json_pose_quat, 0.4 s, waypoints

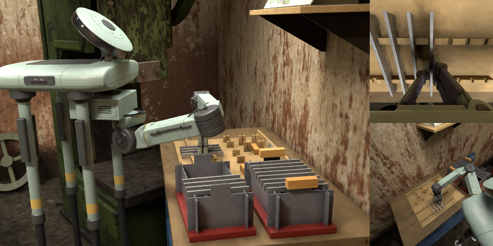R 466 252 42, 0 0 -100, 32 -95 0, 5. Base. Camera 775 -1408 630, -22 94 -26, 98 22 -3
{"arm": {"position": [0.466, 0.252, 0.042], "rotation": [0.002, 0.987, 0.162, 0.000], "gripper": 0.005}, "base": [0.000, 0.000, 0.000]}

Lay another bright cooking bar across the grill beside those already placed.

{"arm": {"position": [0.471, 0.232, 0.145], "gripper": 0.000}}
